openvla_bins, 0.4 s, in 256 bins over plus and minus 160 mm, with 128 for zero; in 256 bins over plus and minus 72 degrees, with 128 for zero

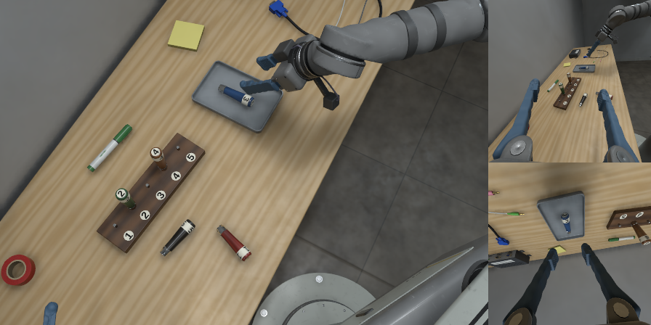R 27 -181 938, -53 -1 85, -52 80 -31, 52. L -212 236 662, 14 -80 58, 92 32 22, 124. Camera 958, -2 -37 -93

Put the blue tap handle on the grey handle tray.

128 128 127 128 128 128 106 128 128 128 128 128 128 255
